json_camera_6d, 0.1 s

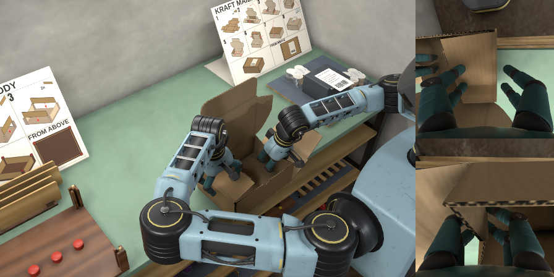R 187 76 1354, -18 55 82, -77 44 -47, 0, tips 19 -7 131, 19 8 130, -19 5 131, -19 -9 131. L 34 110 1203, 15 58 80, -80 55 -25, 63, tips 19 39 131, 19 -40 131, -19 -41 131, -19 39 131. Base. Camera 1808, 0 -73 -69
{"right": {"position": [0.187, 0.076, 1.354], "rotation": [0.614, 0.711, -0.342, -0.768, 0.439, -0.467], "gripper": 0.000, "thumb": [0.019, -0.007, 0.131], "index": [0.019, 0.008, 0.130], "middle": [-0.019, 0.005, 0.131], "ring": [-0.019, -0.009, 0.131]}, "left": {"position": [0.034, 0.110, 1.203], "rotation": [0.581, 0.602, -0.548, -0.800, 0.547, -0.248], "gripper": 0.063, "thumb": [0.019, 0.039, 0.131], "index": [0.019, -0.040, 0.131], "middle": [-0.019, -0.041, 0.131], "ring": [-0.019, 0.039, 0.131]}, "base": [0.000, 0.000, 0.000]}

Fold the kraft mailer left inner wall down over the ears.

{"right": {"position": [0.187, 0.080, 1.357], "rotation": [0.615, 0.707, -0.349, -0.768, 0.437, -0.468], "gripper": 0.000, "thumb": [0.018, 0.001, 0.127], "index": [0.019, -0.005, 0.124], "middle": [-0.019, -0.007, 0.125], "ring": [-0.019, 0.005, 0.125]}, "left": {"position": [0.037, 0.118, 1.212], "rotation": [0.605, 0.571, -0.555, -0.794, 0.486, -0.366], "gripper": 0.059, "thumb": [0.019, 0.036, 0.131], "index": [0.019, -0.037, 0.131], "middle": [-0.019, -0.037, 0.131], "ring": [-0.019, 0.036, 0.131]}, "base": [0.000, 0.000, 0.000]}
